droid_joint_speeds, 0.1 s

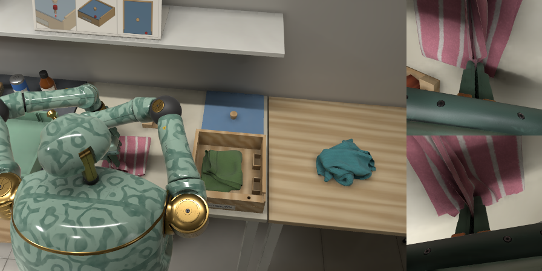R joints 122 -15 -115 86 141 -97 121, 419 65 38, 0 -29 -96, 0 -96 29, 2. L joints 110 35 -105 96 124 -71 -105, 547 97 38, 0 -35 -94, 1 94 -35, 2. Torso joints 202. Base. Camera -398 -320 1213, 64 6 -77, 11 -99 2

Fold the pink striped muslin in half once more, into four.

[-0.03, -0.01, 0.00, -0.01, -0.02, 0.01, 0.00, 1.00, -0.02, -0.01, -0.01, -0.03, 0.00, 0.01, -0.03, 1.00, 0.003, 0.000, 0.000, 0.00]
